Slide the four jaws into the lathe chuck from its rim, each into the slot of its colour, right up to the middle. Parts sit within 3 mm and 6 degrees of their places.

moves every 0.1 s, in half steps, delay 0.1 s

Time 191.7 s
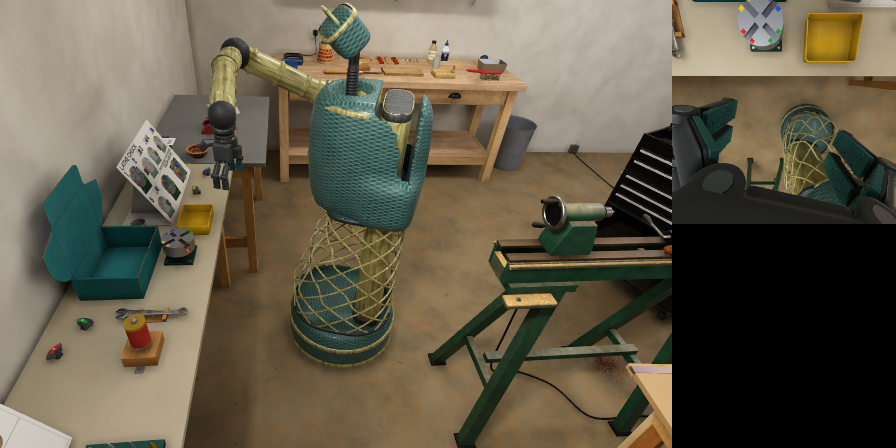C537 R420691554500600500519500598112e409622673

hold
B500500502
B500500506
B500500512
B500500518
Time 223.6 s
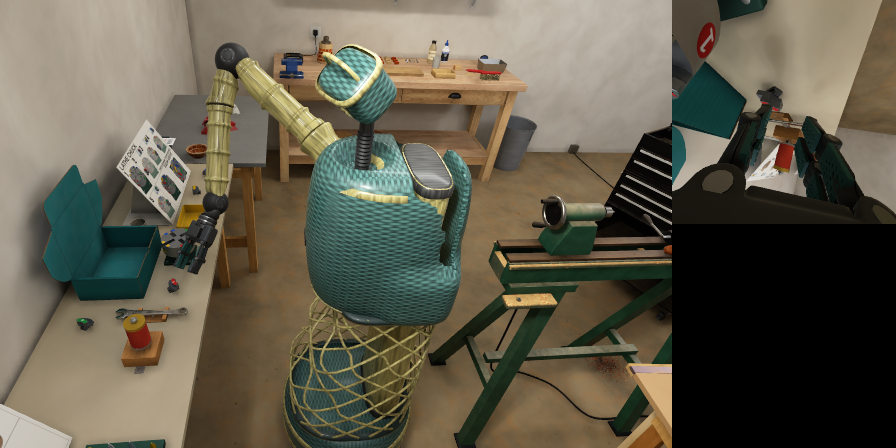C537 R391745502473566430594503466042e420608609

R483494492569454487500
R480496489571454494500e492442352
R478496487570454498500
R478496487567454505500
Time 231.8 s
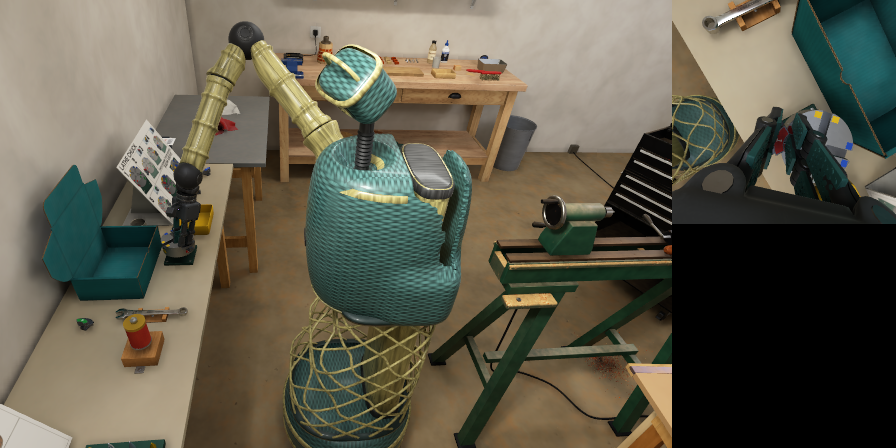C537 R383734524483596479422500563016e432594611

hold
hold
hold
R495498505
R488498509
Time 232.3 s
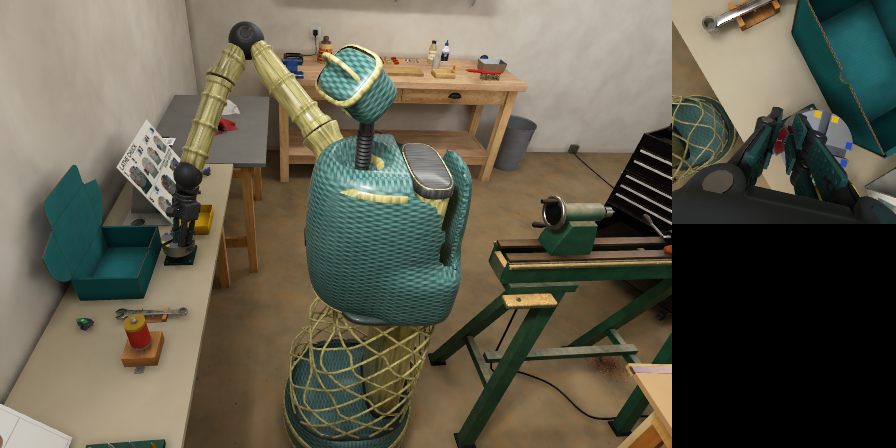C537 R383734524483596479422500563016e432594611

R482498514e501514521
R480498516e501516523
R480498516e502514519
R482498514e503510515
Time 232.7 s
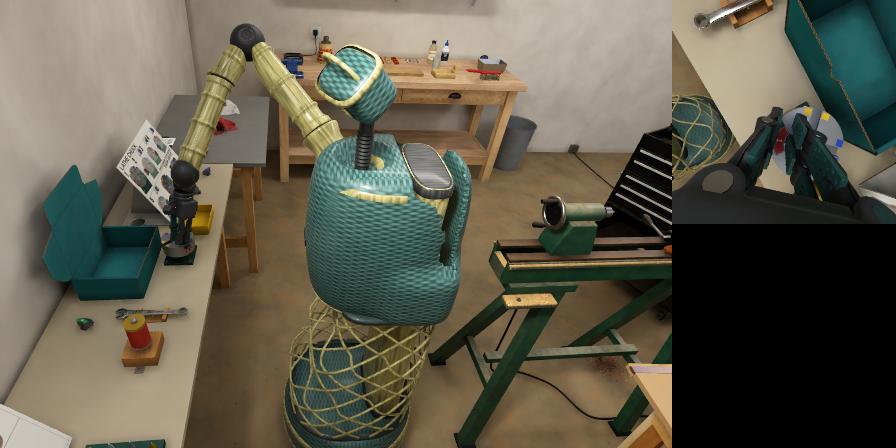C537 R380734526483596479422501563016e432596615

R487498511e502508511
R492496508e502506509
R495496505e501504504
R496498501500500500510e500502502
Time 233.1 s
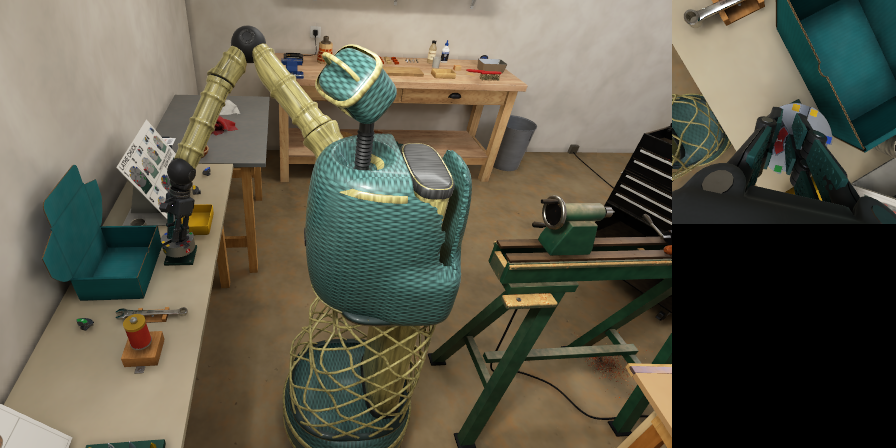C537 R376734529483596479422501563016e433598617

R498500500500500500508e500502502
Re500502500
hold
hold
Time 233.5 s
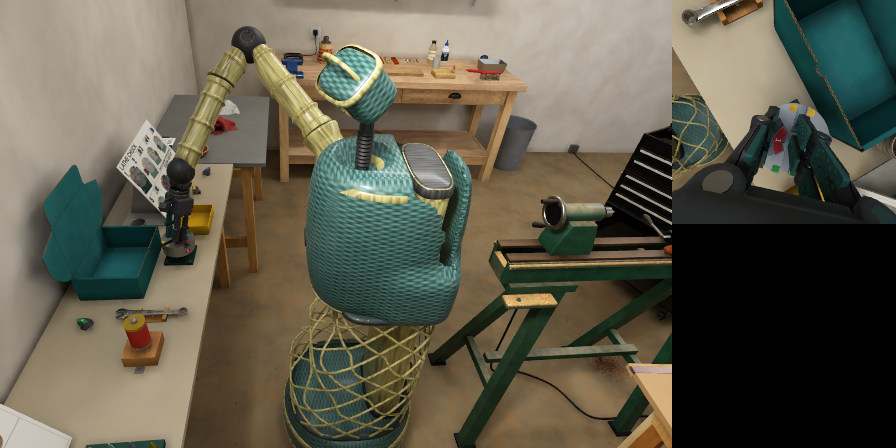C537 R376734530483596478422501563024e433599618

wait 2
R502486499
R502472500
R502470517500494500500
R499476539500486500503e532524563
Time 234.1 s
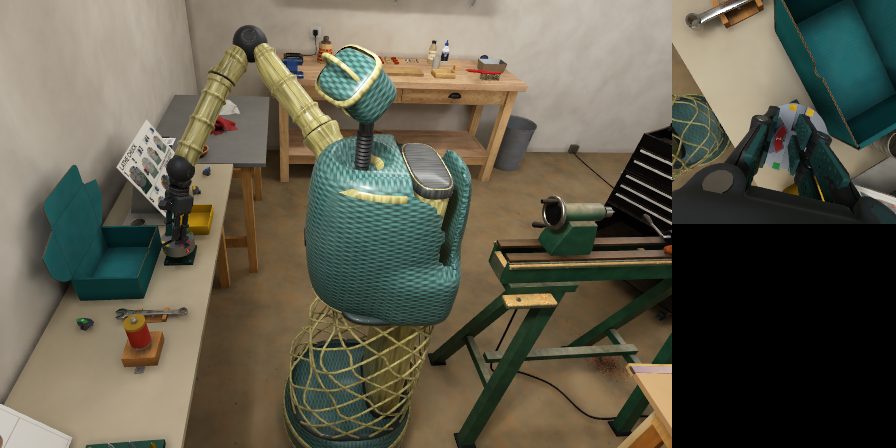C537 R376731530483596478422501563024e435598619

R495476573500478500500e549546596
R493476599500472500506e565562618
R492486613500468500500e569574617
R487502616500466500507e563580601
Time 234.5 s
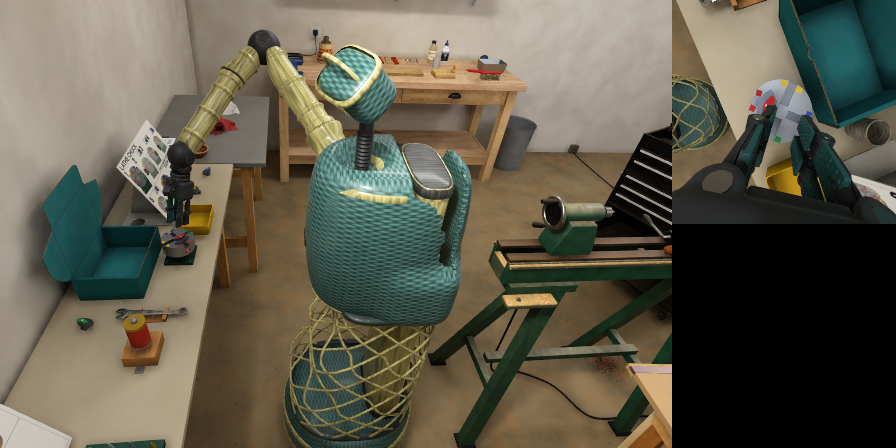C537 R375726544486596476414500550034e445606638

R483516615502468500500e556578585
R481522617502470500500e550574569
R483524617502470500500e546570558
R483526617502470500500e541568551
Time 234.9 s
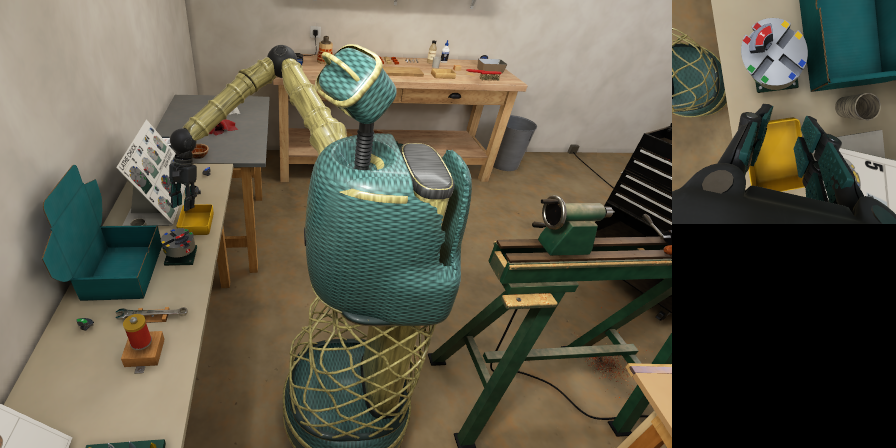C537 R372727566491596474405500531041e458623658

R482528613500470498500e534558541
R479530614502470499500e526552531
R479528614502470500500
R481528615502472500500
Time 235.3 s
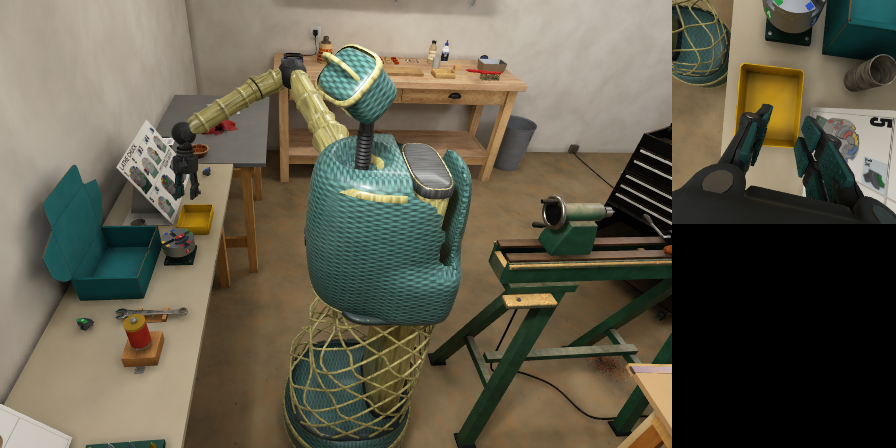C537 R367734595499596472400500506041e466637667

R481528615502472500500
R480528610502472500500
R483528601502474500500e497524505
R484522587502476500500e493520503
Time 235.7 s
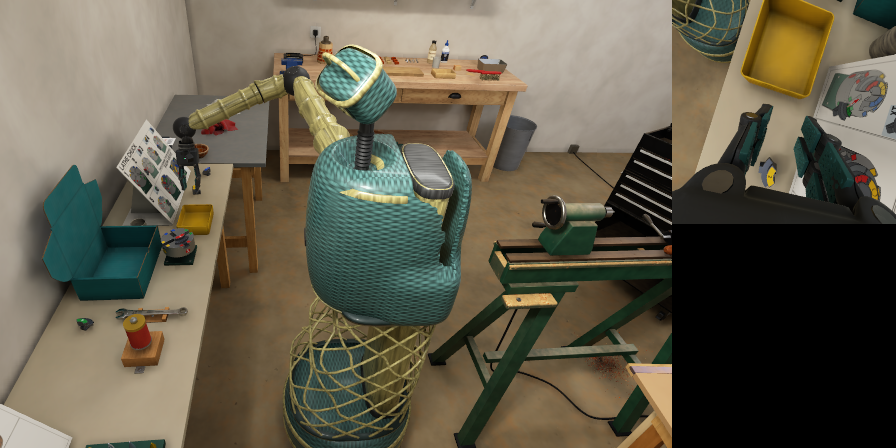C537 R363740619504596472401500484041e469645671

R490516561502484500500
R494508536502492500500
R497502514504496501500
R498498501
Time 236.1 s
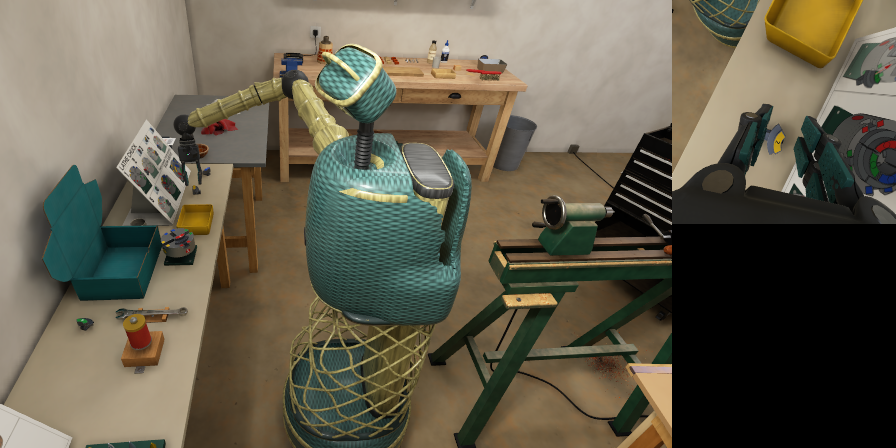C537 R361744634508596473404500472041e468648671

hold
R501498496500500500500
hold
hold
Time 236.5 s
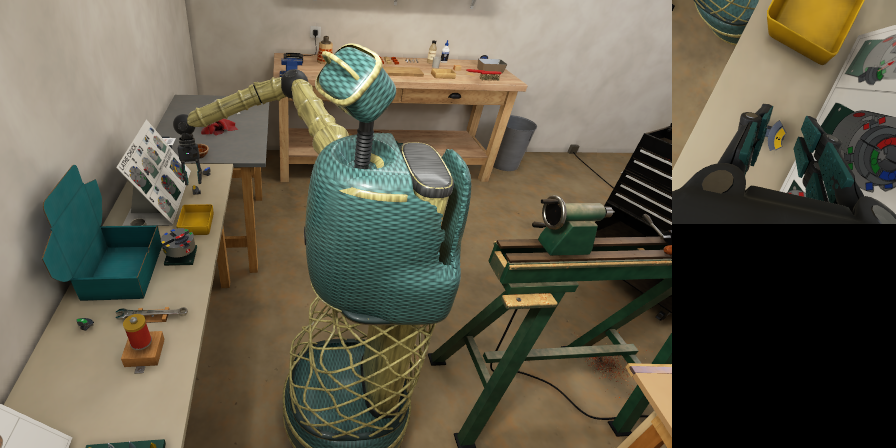C537 R361744635508596474404500471041e467648671

hold
hold
hold
R496514507500502500486
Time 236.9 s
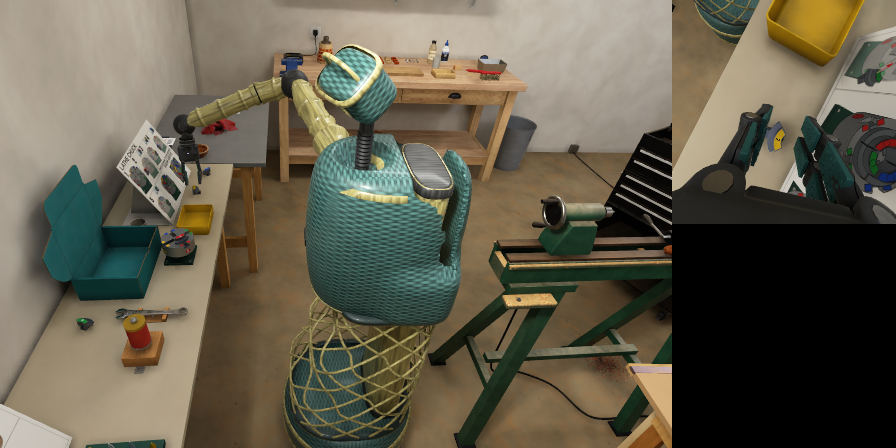C537 R361744634508596474404500471041e467648671

R492528508
R495534505500502500500
R498534501500502500500
R500526500
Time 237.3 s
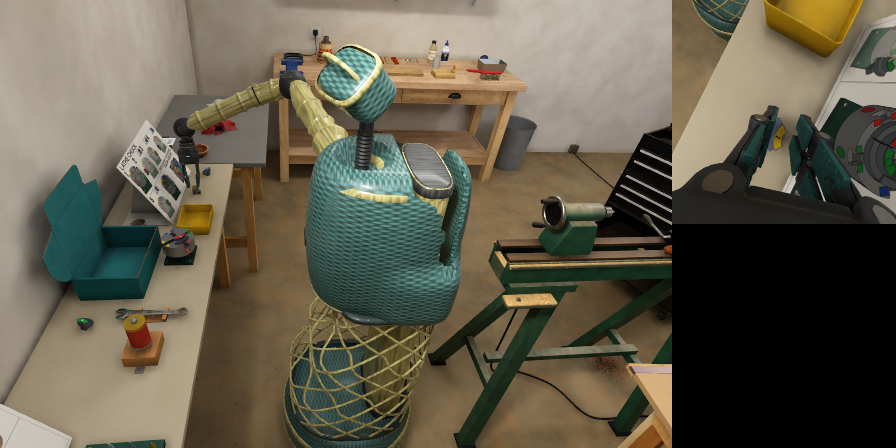C537 R359749636508596473404500472027e465649670

R500514500
R500506500
hold
hold
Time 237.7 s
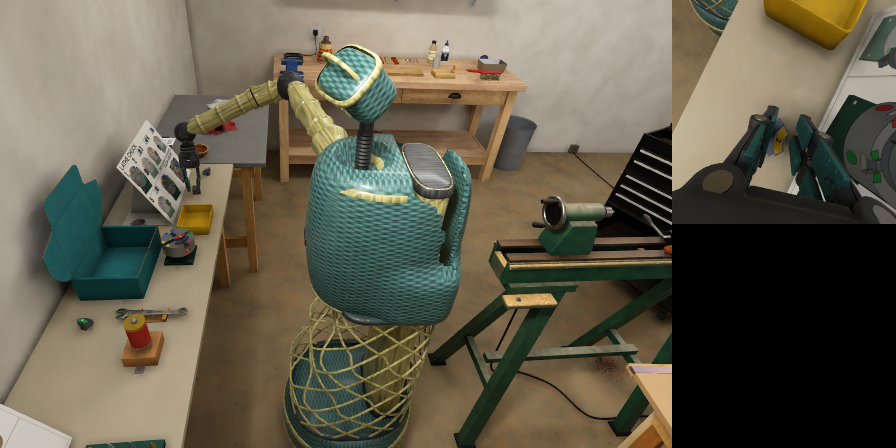C537 R359753636508596473404500473027e463649670

R500500498502502500473
hold
R500498498500500500500
hold
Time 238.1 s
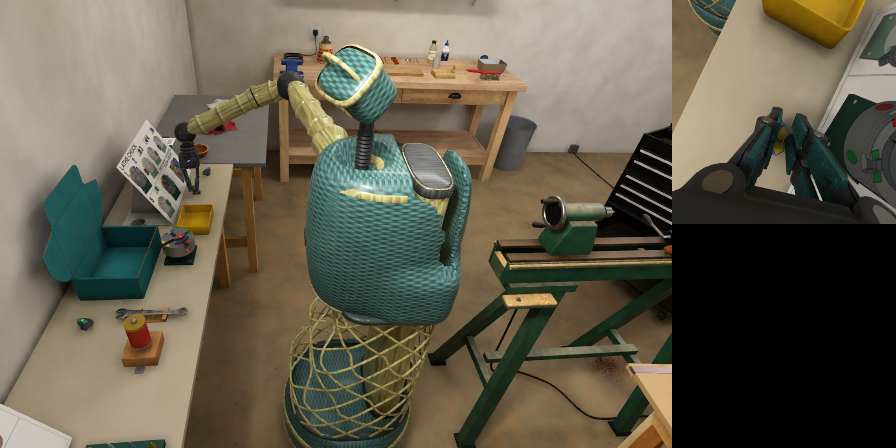C537 R359753636507596474404500474016e463649670

R500496498
R500488498
R500476498
R500466498
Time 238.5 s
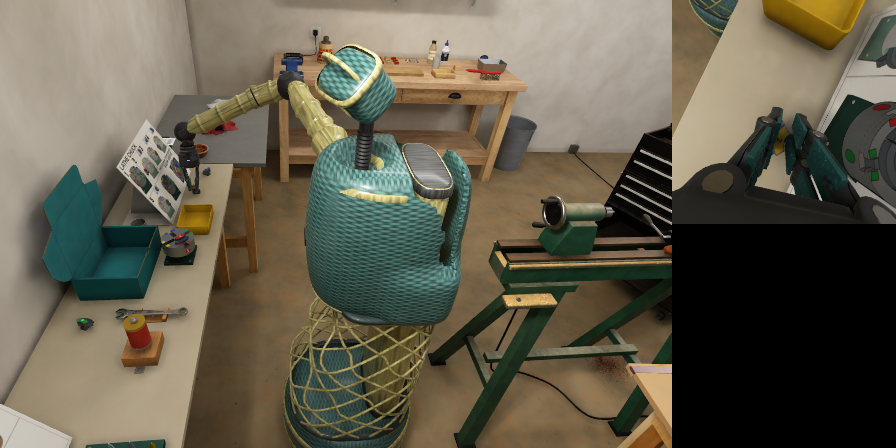C537 R359753636507596474404500473016e464649670

R500462498
R500464498
R500476498
R500488498
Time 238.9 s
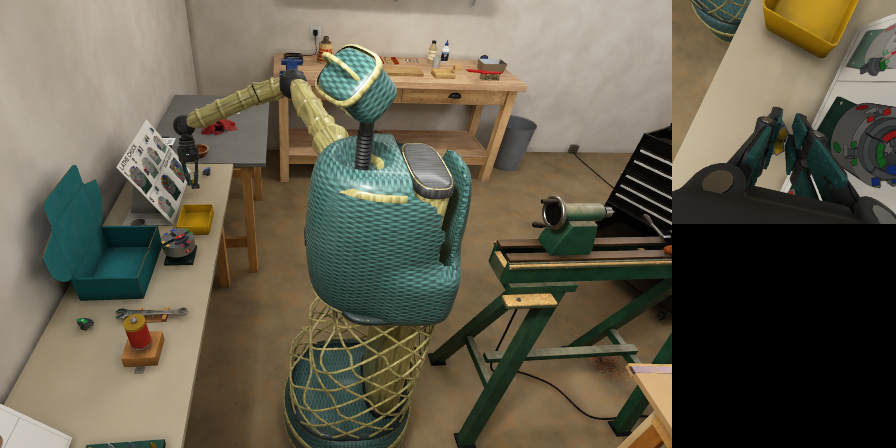C537 R359746636507596474404500473016e466647670

hold
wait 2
R500496498
R501496496
R501496496
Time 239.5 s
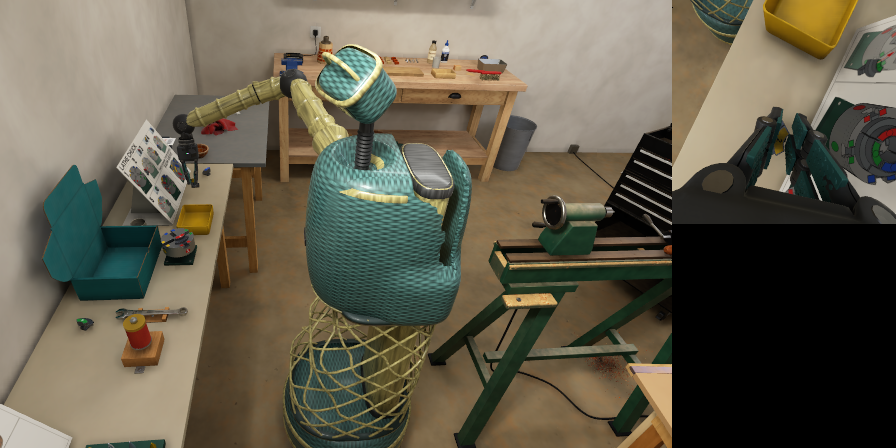C537 R359744636507596473404500473016e466647670

hold
hold
R499492485500508500500e503506503
R500486467500516500500e504498501
R498476440500530500500e506486499
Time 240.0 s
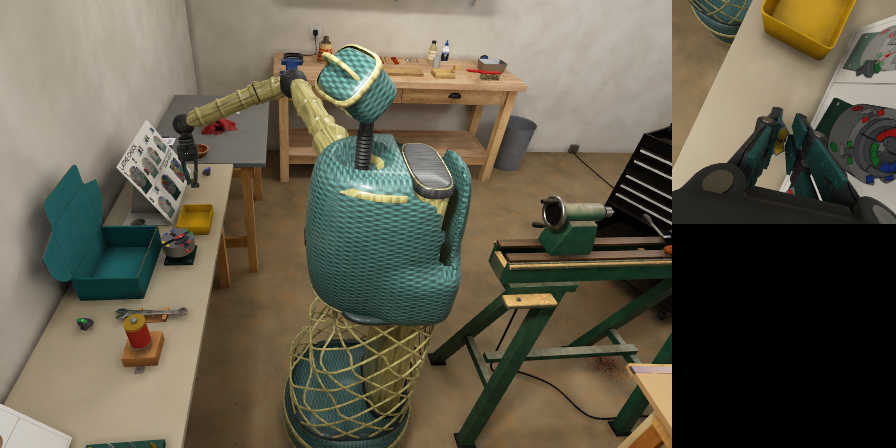C537 R359744636507596473403500474016e466647670

R496468413500546500500e507478497
R496462394502556500500
R496462384502560500500
R495462382500560500500
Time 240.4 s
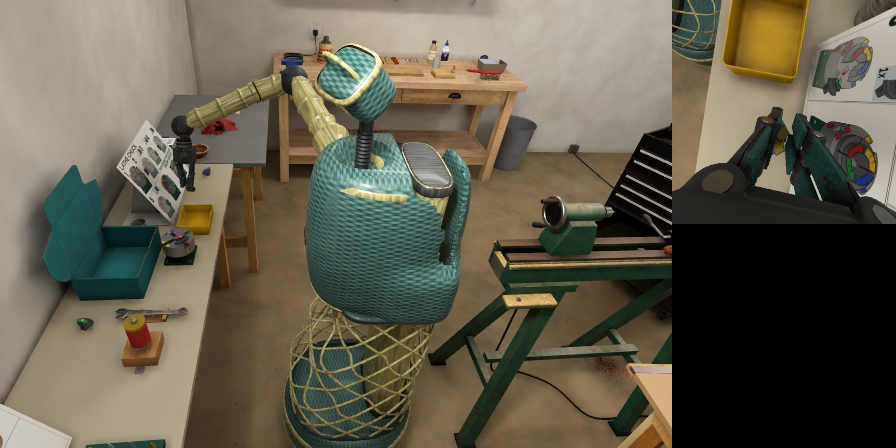C537 R358738618498596473400500507016e467642669

R493464379500562500500e475440467
R495464382500562500500
R495466382500562500500
R494468386498562501500e452406423
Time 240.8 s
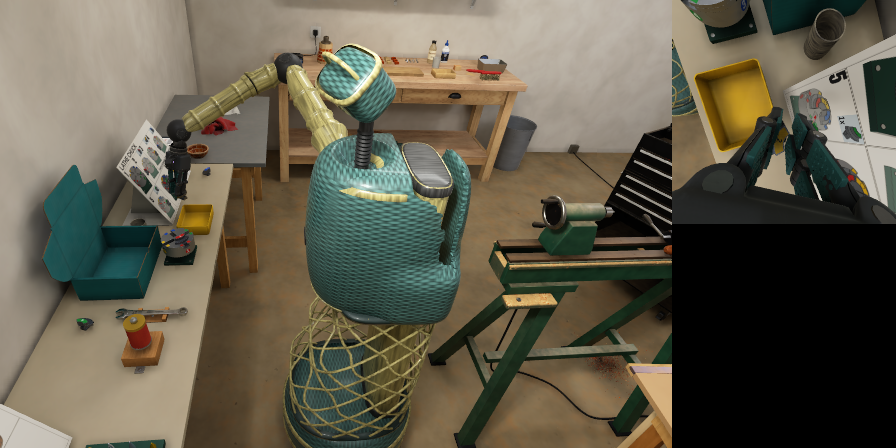C537 R357731593486596477414500550016e460627661

R495470390498562501500e448402408
R495472398498558500500e447400393
R497472399500556500500e448402379
R499474399500554500500e454408370
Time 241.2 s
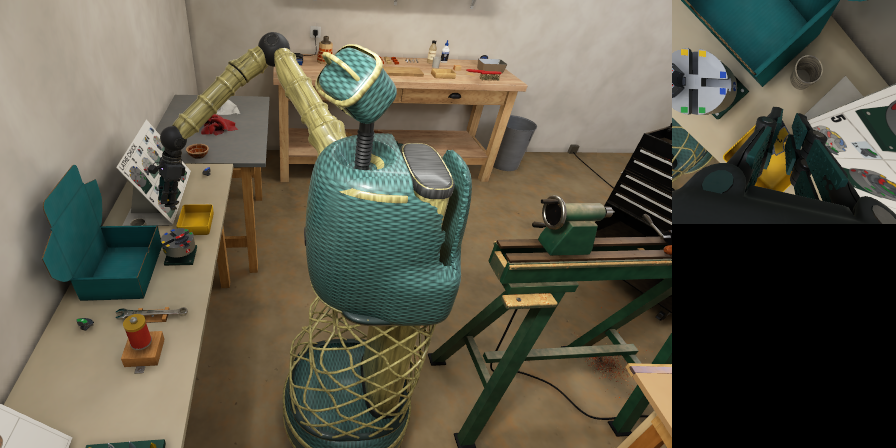C537 R356725569477596485445500583016e449605640

R499476401500554500500e456414362
R500480403500556500500e461434370
R502484404500558500500e466444365
R503488406500558500500
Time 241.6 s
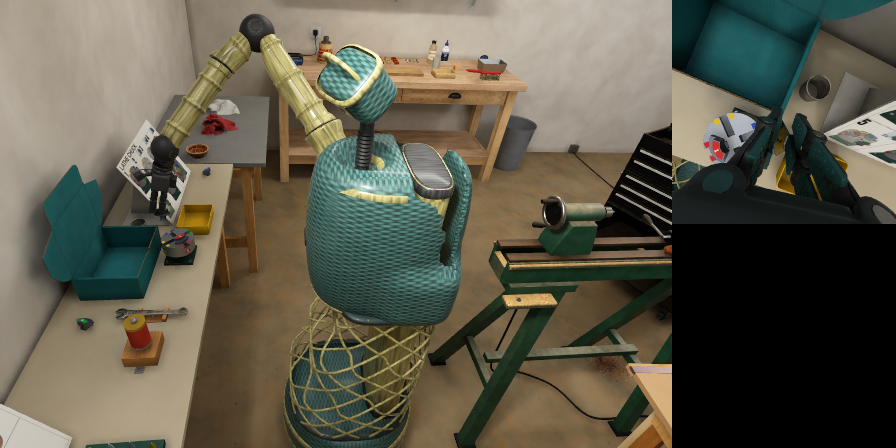C537 R356720550473596494478500597016e440587611

R508498412500562500500
R515512419498566500500e479466345
R518530441498564500500e481482362
R522544468500560500500e481496380
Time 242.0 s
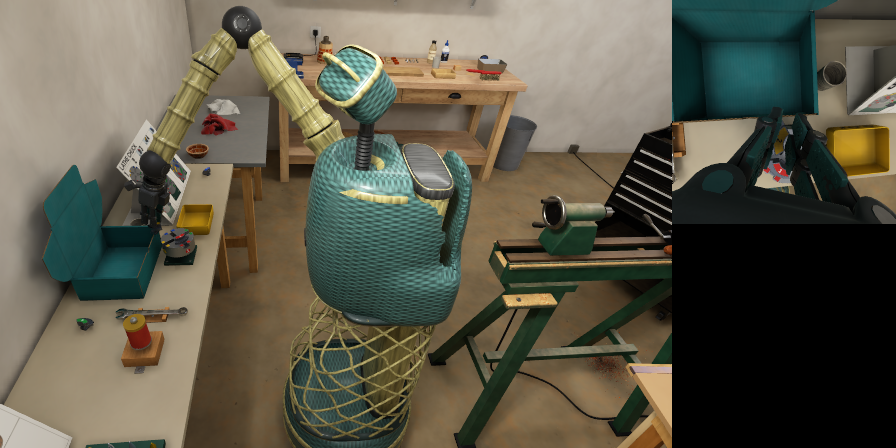C537 R358720528474596508529500596016e434577577

R519540488500546500500e485502414
R511528496500530502500e489504450
R506514501500514502500e494504480
R503506503500506500500e497502495
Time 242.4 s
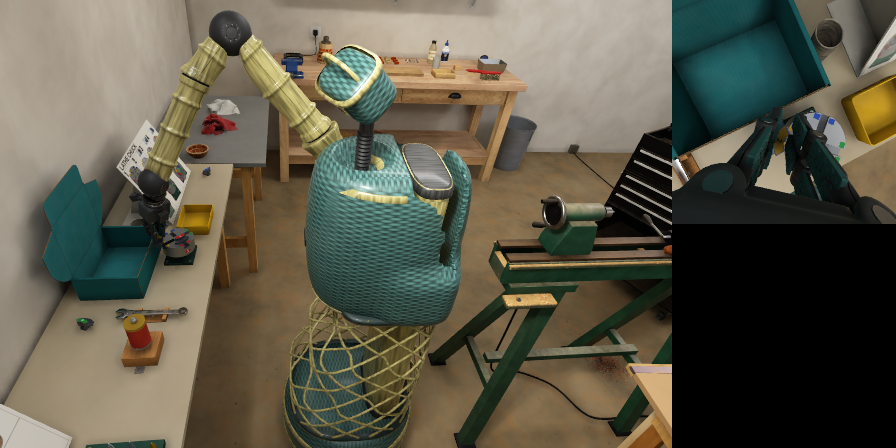C537 R361728524478596516560500580016e431577557

Re498500500
hold
hold
hold
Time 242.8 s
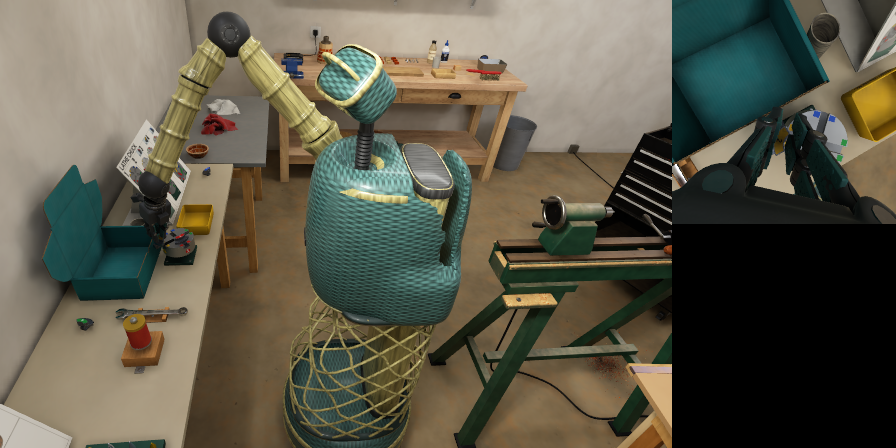C537 R362729524478596517562500578016e430577556

hold
hold
hold
hold
R501500502
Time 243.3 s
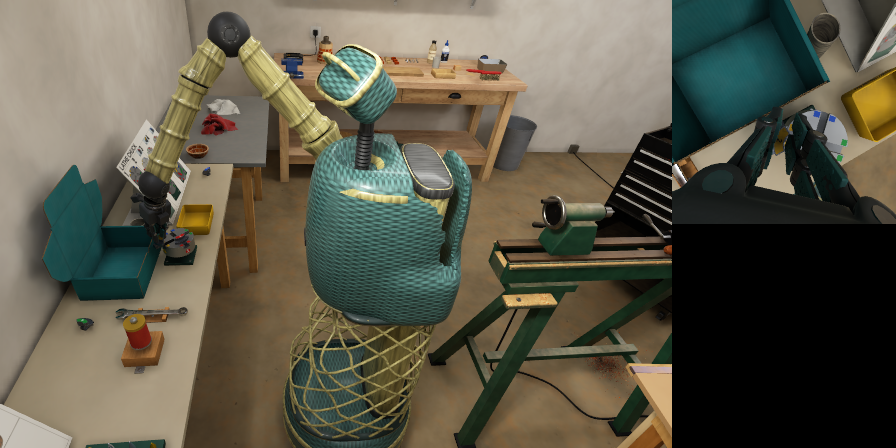C537 R362729524478596517562500578016e430577557

hold
R500498500
hold
hold
R499502498
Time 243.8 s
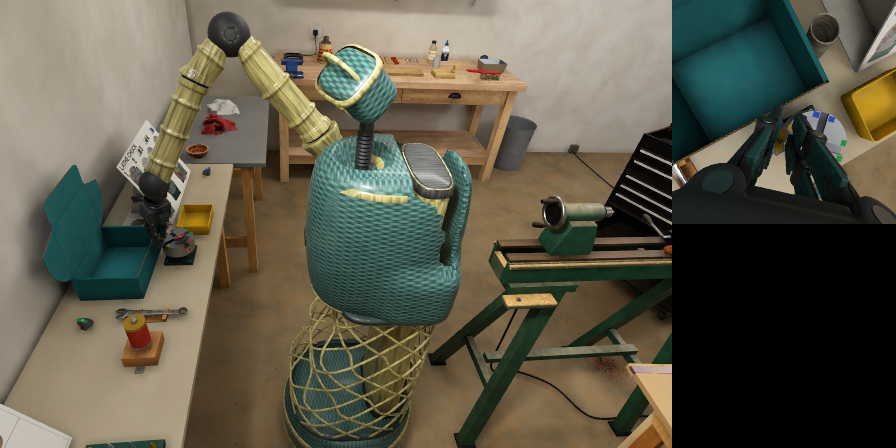C537 R362729524478596517562500578016e431577557

R495506495498502500500
R495510497
R498512500500502500500
R502512500
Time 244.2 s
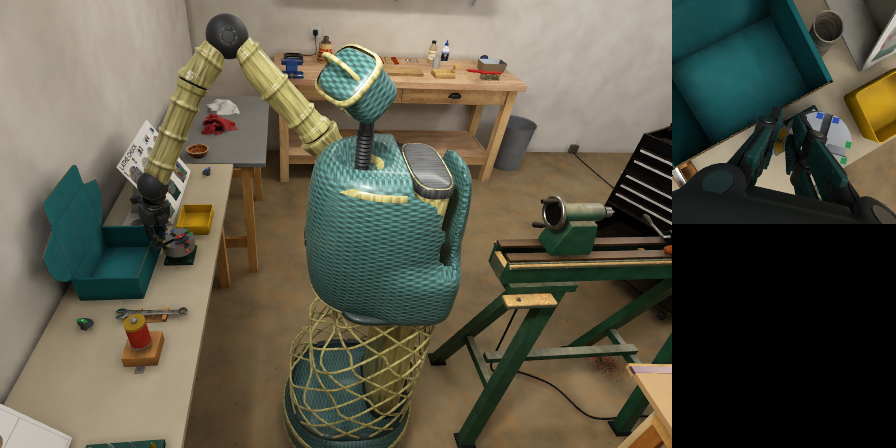C537 R361731524478596516563501578016e429578556

R506510501
R507506504
R505504505
R504502507
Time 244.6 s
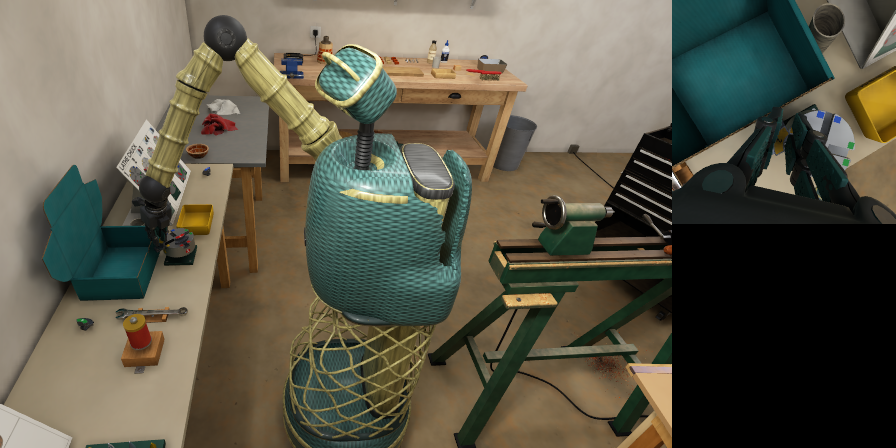C537 R362734524478596517563501577016e428579554

R505502505
R505504505
R505506505
R504504507
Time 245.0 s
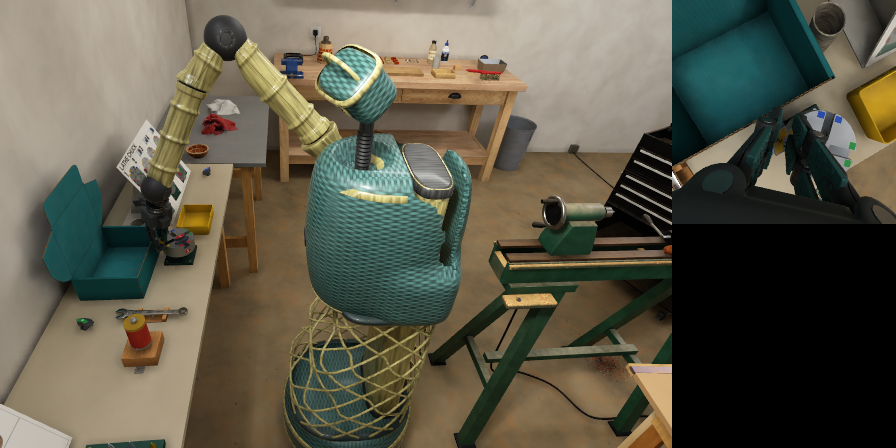C537 R362734525478596516563501577016e429579553

R503500505
R503500503
hold
hold
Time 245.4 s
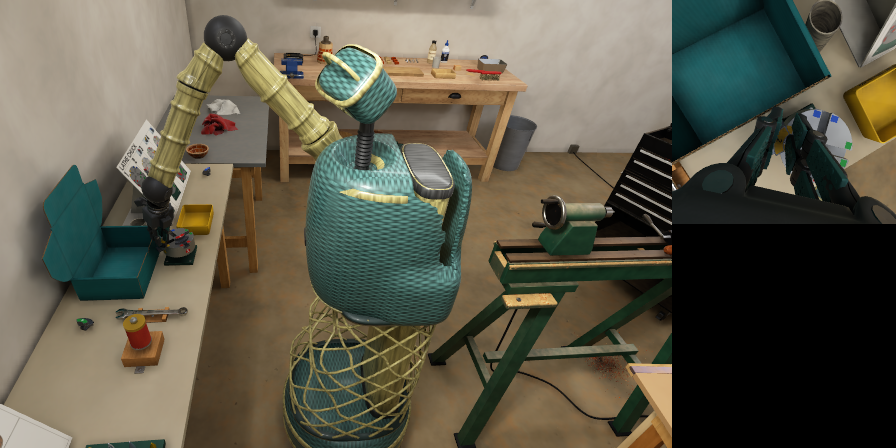C537 R363735526478596517563501577016e429579554

R505498505
R510498511
R512498511
R510498511500500500510
R505498505500500500507
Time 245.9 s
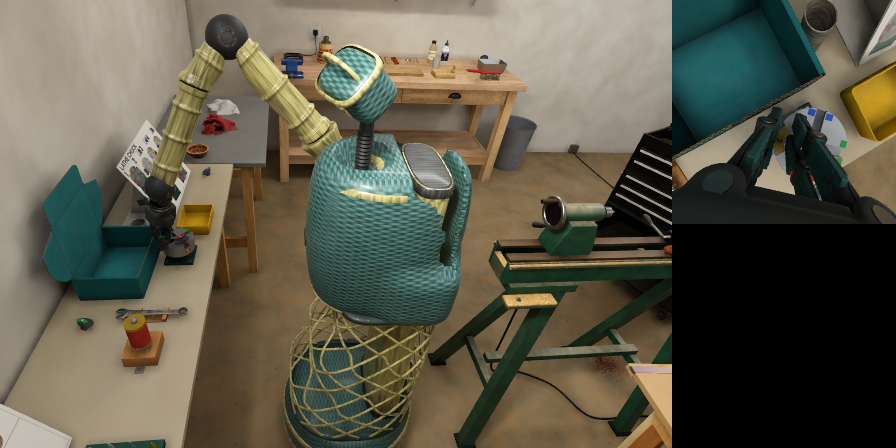C537 R364735528478596517563501577016e430578554

hold
hold
hold
R501496502
R504492507502500499500
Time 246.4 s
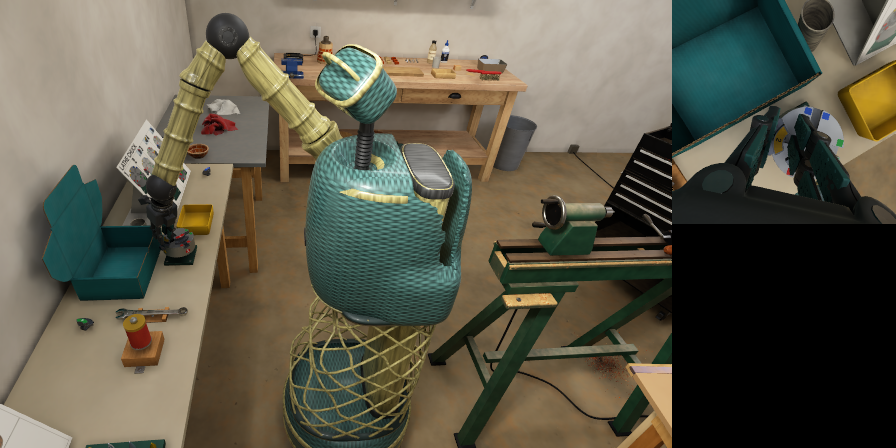C537 R365734528478596517563501577023e430577554

R509494512
R511498513500500500500e508496510
R513500515e508494510
R514498518e508494508
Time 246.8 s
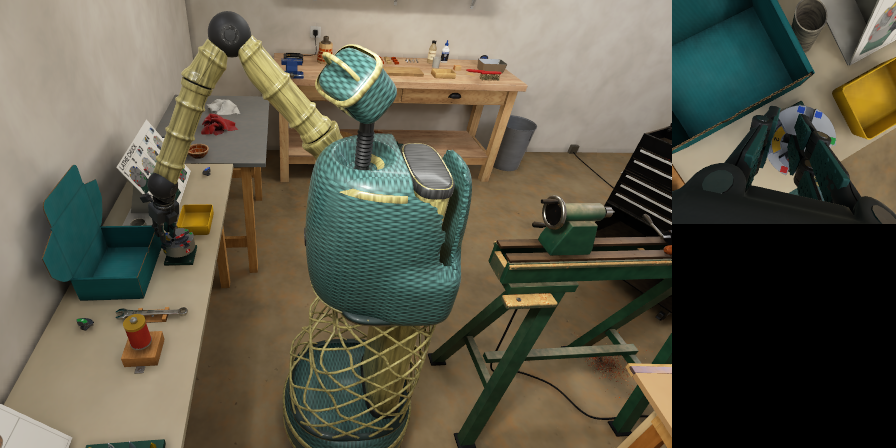C537 R366733530479596517563500577023e431576556

R513498515e507494504
R510500509e505496503
R505500503
hold
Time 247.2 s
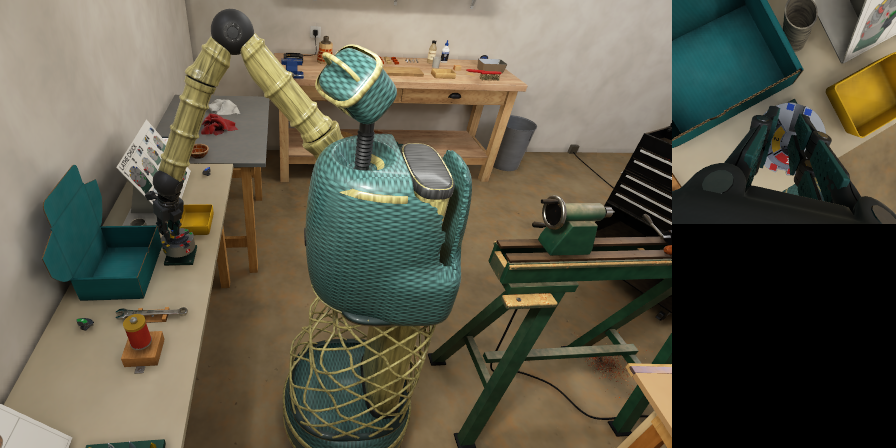C537 R369733533478596517563500577024e433575557

hold
R502488500
R501474502
R502470519500506500500
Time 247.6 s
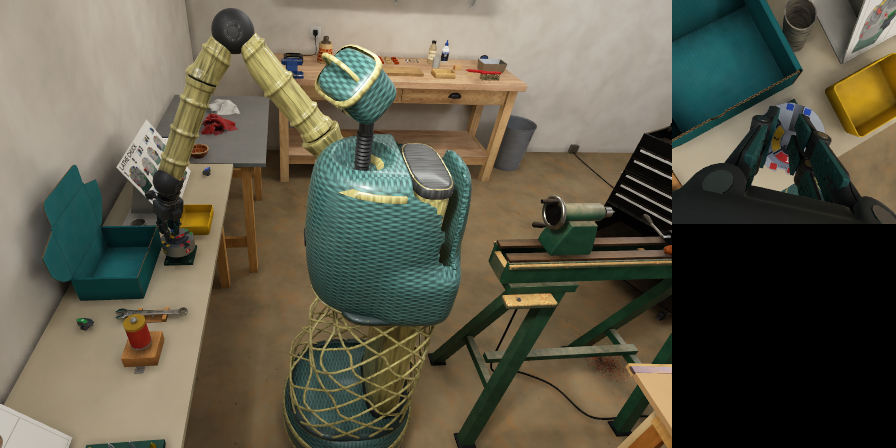C537 R369733533479596517563500577024e434575557

R501474541500512500500e516490537
R498476571500520500500e520490554
R497474602500526500507e526490566
R497480616500530500500e523494567
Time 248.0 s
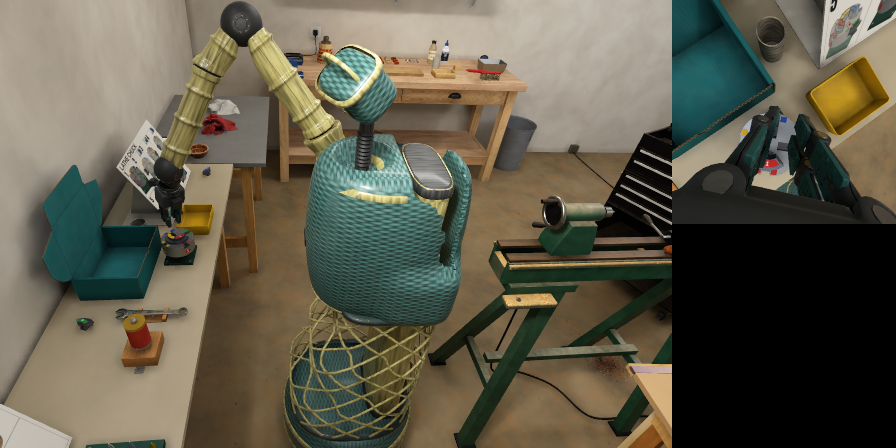C537 R369727543480596519570500571023e438572566

R497490618502532499511e516500561
R496502620502530499500e510508554
R497510618502528500516e505510550
R498514621502528500500e501514549
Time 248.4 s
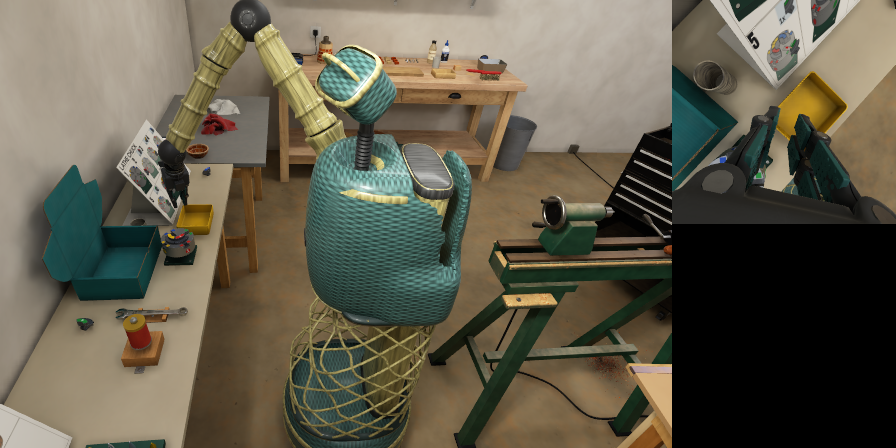C537 R368724568485596523584500554023e442572581

R498518621502530500507e497518549
R497520618502530500500e497520549
R497518618502528500500e497522549
R497518618502528500500e496524551
